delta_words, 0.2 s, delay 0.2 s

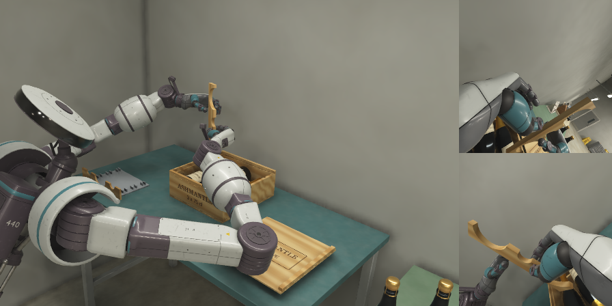R -39 602 1692, -40 8 91, 91 -1 40, 7, tips 21 46 153, 29 74 154, 6 73 155. L -60 544 1800, 41 10 -90, -91 -3 -42, 29, tips 22 -33 153, 30 -83 154, 6 -83 154. Base. Camera 930, 2 38 92, 100 -4 0

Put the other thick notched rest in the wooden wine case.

R right 38 up 6 away 12 tipaway 4 cw 1 tipleft 3 close 7t502522491i500485494m500491496 L right 15 down 10 away 4 tipnear 5 cw 2 tipright 4 open 1t500500500i500500500m500501500 B500500500
